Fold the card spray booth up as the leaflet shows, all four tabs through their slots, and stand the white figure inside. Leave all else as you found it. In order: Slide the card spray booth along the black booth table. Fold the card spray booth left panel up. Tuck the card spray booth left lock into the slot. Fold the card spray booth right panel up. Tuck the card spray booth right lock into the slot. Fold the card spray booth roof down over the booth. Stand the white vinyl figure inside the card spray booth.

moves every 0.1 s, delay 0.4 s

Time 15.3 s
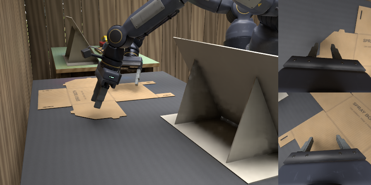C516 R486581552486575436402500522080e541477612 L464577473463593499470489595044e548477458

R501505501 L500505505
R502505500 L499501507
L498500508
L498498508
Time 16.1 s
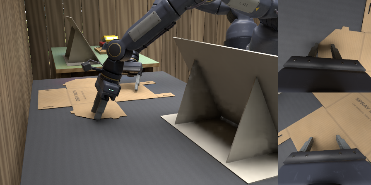C516 R486586552486575435402500522080e540482612 L463587475463593499470489595044e545483460

L499467511503501496500
L498464514503501495500
L496465516504501496500
L497469512503500496500
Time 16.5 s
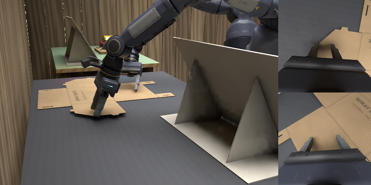C516 R486586552486575436402500522080e540482612 L463584475463593498470490595045e545481460

R502505500501499500500 L501481501503500496500
L504494490502501496500
L506515482502500497500
L506532481
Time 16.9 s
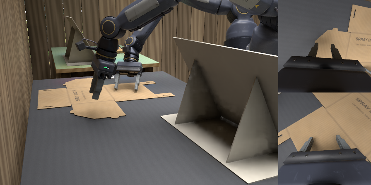C516 R486586552485575435402500522080e540482612 L462569480469595502470489595044e547477461

L506542485501500500500
L504541491
L501531500
L498514508
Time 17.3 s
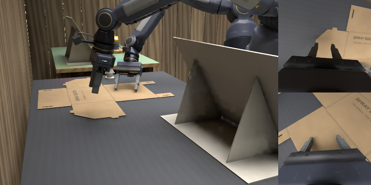C516 R486586552485575435402500522080e540482612 L462565479474597505470488595044e547478459

L497490514501500500500
L496471515501500499500
L495461517501500499500
L495460519
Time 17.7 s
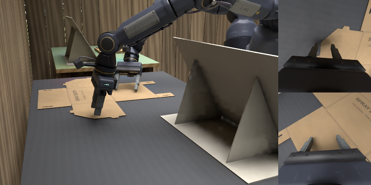C516 R486586552486575436402500522080e540482612 L464582473475597506470486594044e546488456

L494461521501500500500
L493463525
L492467529501500500500
L491470532
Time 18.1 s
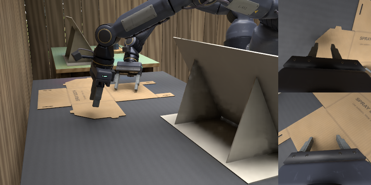C516 R486586552486575436402500522080e540482612 L462575479476597507470485594044e545484459

L490474534501500501500
L489478536
L490484534e491501529
L492488530501500500500
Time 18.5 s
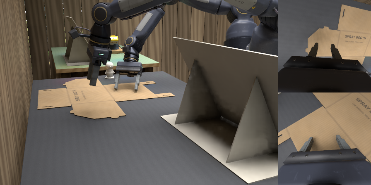C516 R486586552486575436402500522080e540482612 L459559489476597508470484594044e545477464

L501493514
L508497498
L508499492
hold
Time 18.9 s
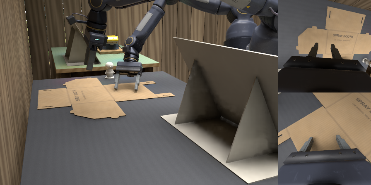C516 R486586552486575435402500522080e540482612 L454550504475596509470483594044e541476475

hold
L501500500500500500460
L501500500500500500460
L501499500500500500460
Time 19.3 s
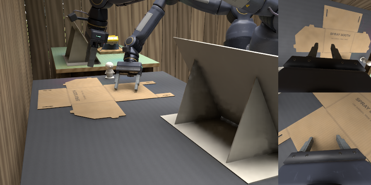C516 R486586552486575436402500522080e540482612 L455549506475596510470482594044e542474475

hold
L501499500500500500468
hold
hold
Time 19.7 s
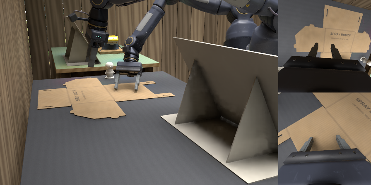C516 R486586552486575435402500522080e540482612 L455549506475596510470482594044e542474475

hold
hold
hold
R502506499 L502506493499500501540
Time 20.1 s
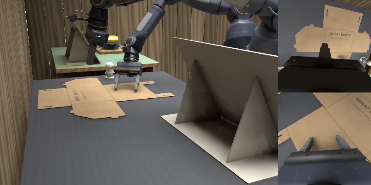C516 R486586552486575435402500522080e540482612 L455549506475596510470482594000e542474475

R502507499 L505513484498500502540
L508522472497500503540
L509528465497500504540
L510534459496500504540
L510533458496499505528
L510532460496499505500
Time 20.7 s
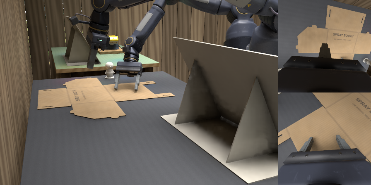C516 R486586552486575435402500522080e540482612 L456552502473596508470484594000e543474473

L510531461496499504500
L508525470497500503500
L506519478498500503500
L503516488
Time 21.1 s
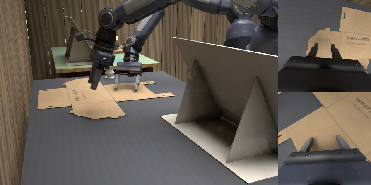C516 R486586552486575435402500522080e540482612 L460566485467594503470487595044e546475464

L501517496
L501519501
L501521502
L500516502
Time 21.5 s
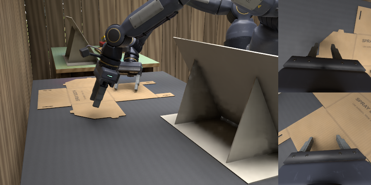C516 R486586552486575435402500522080e540482612 L463576473463593499471489595044e548478458

L500512503
L499506505
L498501507
L498500508
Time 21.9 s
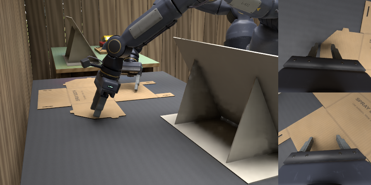C516 R486586552486575435402500522080e540482612 L463585473463593499470489595044e546483458

L498500508
hold
hold
hold
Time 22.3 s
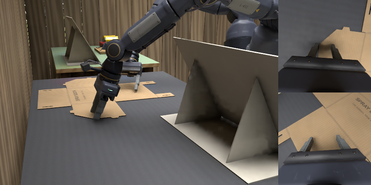C516 R486586552486575435402500522080e540482612 L462587475463593499470489595044e545485459

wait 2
L500498505
L499495505
L499491505
L500487506501500499500
L500480507502501498500
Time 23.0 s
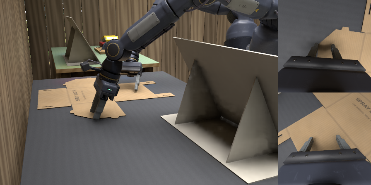C516 R486586552486575436402500522080e540482612 L462587475463593498470490595045e544485460

L500475508503501497500e503489500
L499469511503501497500
L497466514503501496500
L497466516504501496500
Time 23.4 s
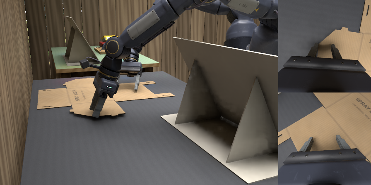C516 R486586552485575436402500522080e540482612 L462584476464593498470491595045e545483460

R503507499 L497470516504500496500
L498482512
hold
hold
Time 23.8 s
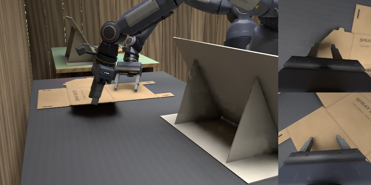C516 R486586552485575436402500522080e540482612 L461573478468595500470490595045e546478461

hold
R503506499 L503499497502501498500
L505501490502501497500
L506516482502500498500
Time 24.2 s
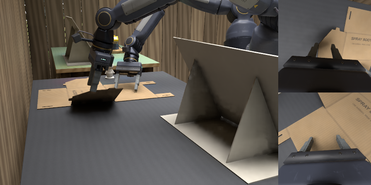C516 R486586552485575435402500522080e540482612 L460565481472596503470489595045e546476462

L506532481
L506543484501500500500
L504541490
L503527495
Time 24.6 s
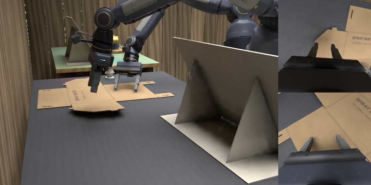C516 R486586552485575436402500522080e540482612 L461565479474597504470488595044e546477461

hold
hold
hold
L498503505
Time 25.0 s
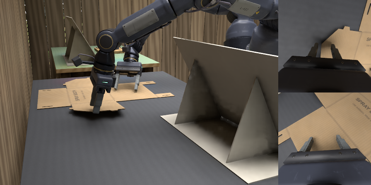C516 R486586552485575436402500522080e540482612 L463582473475597506470487595044e546487457

L495504511501501500500
L495490515
L496472515501500499500
L495460518501500499500
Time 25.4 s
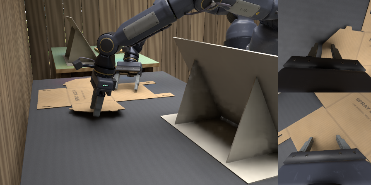C516 R486586552485575436402500522080e540482612 L463583473475597506470487595044e546488456

L494460523
L494462527502501500500
L494465531
L492468535503500500500
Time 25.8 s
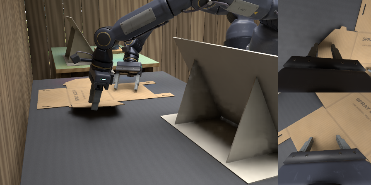C516 R486586552485575436402500522080e540482612 L461577477476597507470486595045e545487459

L490471536
L490475537
L490478538501500501500
L490482536
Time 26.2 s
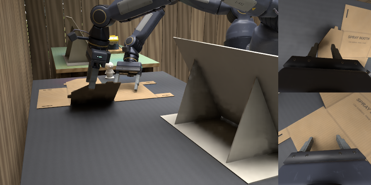C516 R486586552485575436402500522080e540482612 L458561487476597508471485595045e544480463

L493487531501500501500
L501494514
L508497499e504491496
L508499492
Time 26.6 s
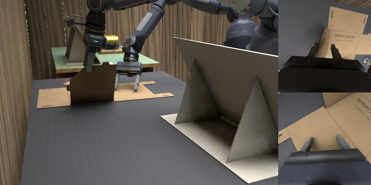C516 R486586552485575436402500522080e540482612 L454552501476597509471484594044e541477473

hold
hold
L501499501500500500460
L501499500500500500460
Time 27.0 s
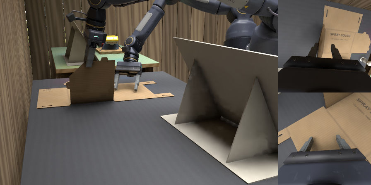C516 R486586552485575436402500522080e540482612 L454549507475596510471483594044e541476477

L501499500500500500460
L501500500500500500460
L501500500500500500473
hold
hold
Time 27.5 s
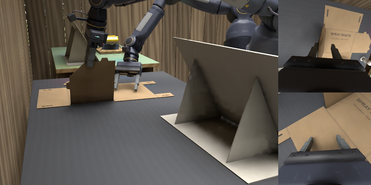C516 R486586552485575436402500522080e540482612 L454549507475596510471483594042e541475476

hold
hold
hold
hold
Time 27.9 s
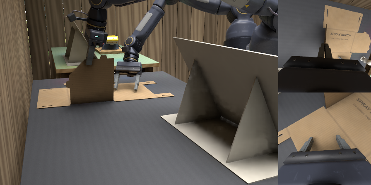C516 R486586552485575436402500522080e540482612 L454549507475596510471483594002e541475476

hold
L501500499
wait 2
L506498500499500500500
L513494502
L525489506498502501500
L536486511498503503500
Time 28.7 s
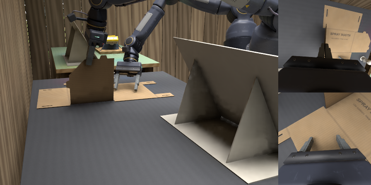C516 R486586552485575436402500522080e540482612 L454549507475596511472482594002e542475475

L544487514497504503500
L548491515497504503500
L551496517496504502500
L551501517496504502500
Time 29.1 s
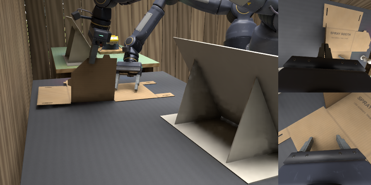C516 R486586552486575435402500521080e540482612 L458547507472595510473482595002e545469472

L550507516496503502500
L549512516495503502500
L548518516495502501500
L545523516495501501500
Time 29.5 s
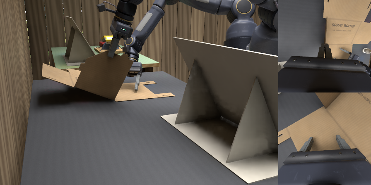C516 R486586552486575435402500521080e540482612 L476542513463593507479485597003e556453470

L543528515495501502500
L540532515494499502500
L535536515494497503500
L531538516495495504500
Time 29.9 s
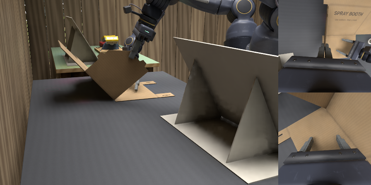C516 R486586552486575435402500521080e540482612 L492545518458591503484489598003e563442476

L520531516496493506500
L509520515497491507500
L502510512498492508500
L498505507498495507500
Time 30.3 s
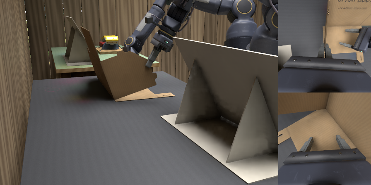C516 R486586552486575435402500521080e540482612 L508555524451587495484497599002e561441491

R500506498501501500500 L495501500
R497506496501503500500 L491499494500501503500
R493506492501504500500 L486498488500504502500
R488506488501506500500 L480499483500506502500
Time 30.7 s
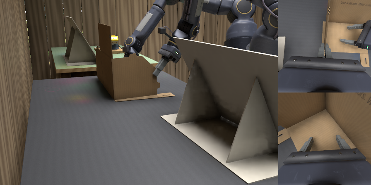C516 R486586552486575435402500521080e540482612 L516565531442580484474500596002e554449506

R484505484501508500500 L474499478500507502500
R480505481501510500500 L469499474500509502500
R477506479501511500500 L464499470500511502500
R474506477501512500500 L461499468500512502500
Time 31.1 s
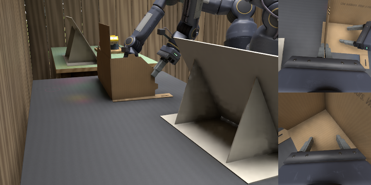C516 R484586551484575436403500525080e539483611 L513565530439578484475500597002e553450505

R472505476501513500500 L458499467500513502500
R472506475501514500500 L457499467500513502500
R473506476501513500500 L458499468500513502500
R474506477501513500500 L460499470500512502500
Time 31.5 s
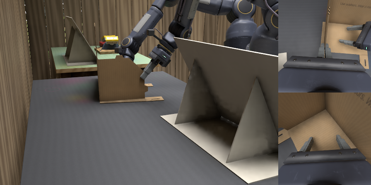C516 R475586544475575438407500538080e538485604 L501565520437578492488500599002e553449494

R475506478501512500500 L462499473500511502500
R478506480501511500500 L466499477500510502500
R482506483501509500500 L470499481500509502500
R486506486501508500500 L476500486501507502500
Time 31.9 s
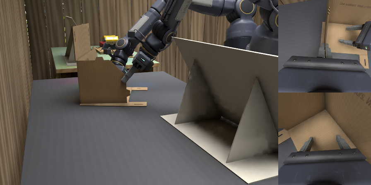C516 R464586536465575444415500553080e537489590 L486565508437578503505500600002e553452481

R491505490500505500500 L483499491501505501500
R496505493500503500500 L490499495
R501505497 L496499498501501501500
R505505499 L499499500
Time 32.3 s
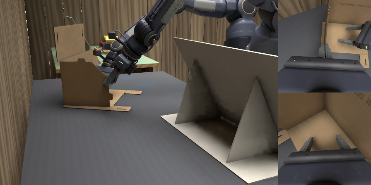C516 R453586527456575451426500567080e539496576 L469565495438577514523500597002e551458473

L500499501
R506506501501500499500
hold
hold
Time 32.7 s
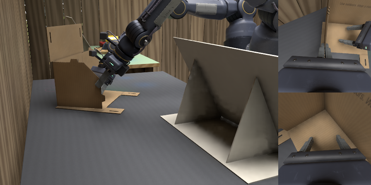C516 R449586524453575453430500571080e540499572 L464565492439577517527500596002e550460471

hold
hold
L501500502
L502502502
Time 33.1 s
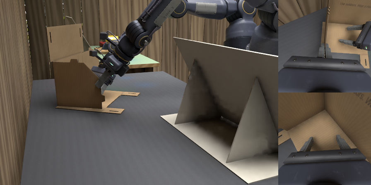C516 R449586524452575454430500572079e540499572 L464565492439577517527500596002e550460471

L502504502
L501506501
R506504500501499499460 L501507501500501500500
R508496501501499499460 L500506501
R512487500501498499460
R519478496499496501500
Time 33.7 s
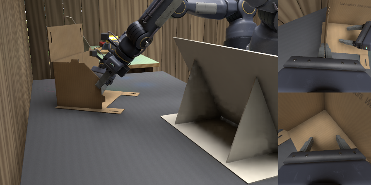C516 R449586524452574454430500572079e540499572 L464566492438577517527500596002e550461469

R530477489496493502460
R539487482493488504460
R544496476491485505461
R547500473490483506500 L501500501
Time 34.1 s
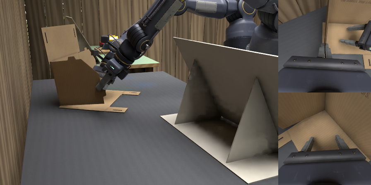C516 R452584524453575454429500571067e540494573 L464568492438577518528500596002e550463468

R547499472490483506500
R547499473489483506500
R545500471490484506500
R535504465492487505500
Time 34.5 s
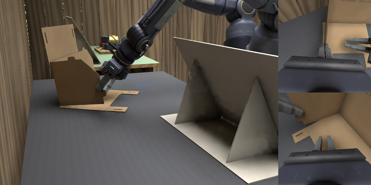C516 R466579517457568441420501560010e538486587 L464568492438577518528500596002e550463468

R525508458494490503500
R513509463496494501500
R504508472
R500504486
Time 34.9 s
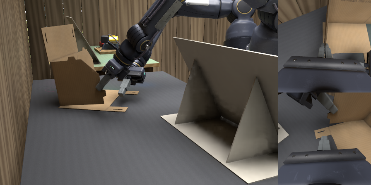C516 R483578507466557425409501542000e536499605 L464568492438577518528500596002e550463468

hold
hold
hold
hold
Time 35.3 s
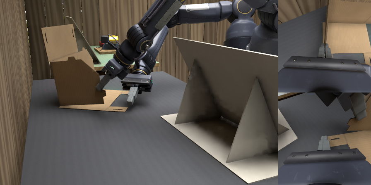C516 R492582491474550418405500530000e536509597 L464568492438576518528500596002e550463468

R503497510
R506495520
R507493532
R505492539501501500540
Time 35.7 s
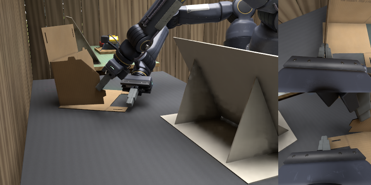C516 R491582489474550417405500530000e536509596 L464568492438576518528500596002e550463468

R493492540503505498540
R480493536506508497540
R470494531508510496540
R464494530509511495540
